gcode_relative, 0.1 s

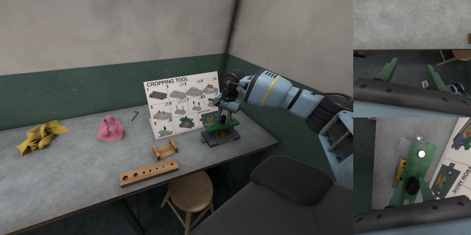R 491 -514 117, -1 -1 -100, 96 29 -2, 33. L 461 330 146, 42 -20 -89, -44 -90 0, 68. Base. Head -32 39. Camera 176 -45 547, 66 -41 -63, -53 -85 0

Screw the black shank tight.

T1 G91 G1 X0.0 Y0.0 Z0.0 A0.3 B0.0 C12.7 S33.3
